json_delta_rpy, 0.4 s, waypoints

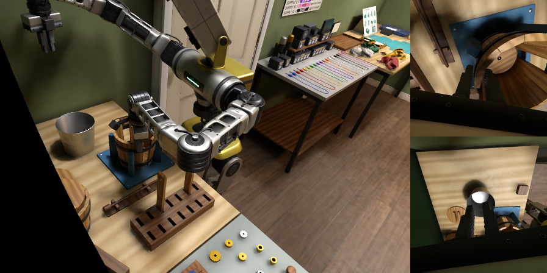R 482 -381 392, 0 0 -100, -96 -28 0, 16. L 326 -5 150, -4 -11 -99, -33 -94 11, 22. Base. Camera 706 707 864, -55 -55 -62, -78 61 14

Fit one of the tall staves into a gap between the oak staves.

{"left": {"position": {"x": 3.1, "y": 13.1, "z": 29.8}, "rotation": {"roll": 0.6, "pitch": -0.4, "yaw": 5.9}, "grip": 0.22}}
